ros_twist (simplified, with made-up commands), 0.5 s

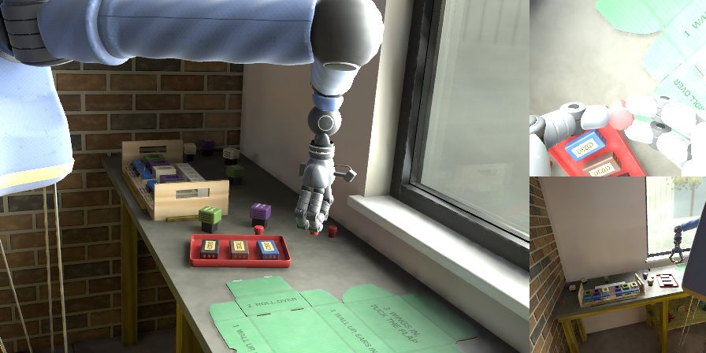R 613 -497 999, 1 0 -100, -96 -29 -1, 15, tips 0 -19 158, 15 18 159, -15 19 160. Base. Camera -478 -1319 1518, 71 65 -28, 69 -72 6

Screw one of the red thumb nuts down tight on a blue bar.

twist: {linear: {x: 0.005, y: 0.179, z: 0.007}, angular: {x: 0.01, y: 0.00, z: 0.72}}
gripper: {position: 0.000}
thumb: {thumb_x: 0.000, thumb_y: 0.000, thumb_z: 0.000}
index: {index_x: 0.000, index_y: 0.000, index_z: 0.000}
middle: {middle_x: 0.000, middle_y: 0.000, middle_z: 0.000}
cmd_vel: {linear: {x: 0.000, y: 0.000}, angular: {z: 0.000}}
